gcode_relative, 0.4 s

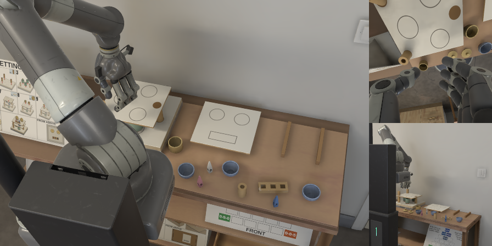R 468 205 254, -16 3 -99, -37 -93 3, 44, tips 0 -35 176, 30 33 178, 0 33 178, -30 33 178. Camera -404 -336 1302, 60 21 -77, 25 -97 -7

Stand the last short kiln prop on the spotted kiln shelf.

G91 G1 X-25.5 Y-88.2 Z-24.2 A0.9 B0.9 C-7.6 S44.4
